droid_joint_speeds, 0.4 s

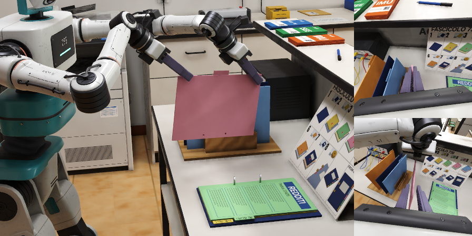R joints 81 27 -65 117 -125 83 53, 518 13 329, 62 40 -67, 52 -85 -4, 24. L joints 93 2 -82 44 -132 86 71, 733 145 276, 53 36 -77, 52 -85 -4, 4. Torso joints 379. Base. Camera 745 -1694 786, -14 93 -33, 99 14 -4

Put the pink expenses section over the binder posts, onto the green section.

[-0.09, -0.08, -0.09, -0.18, -0.14, -0.14, -0.06, 0.81, 0.00, 0.00, 0.00, 0.00, 0.00, 0.00, 0.00, 1.00, 0.000, 0.000, 0.000, 0.000]
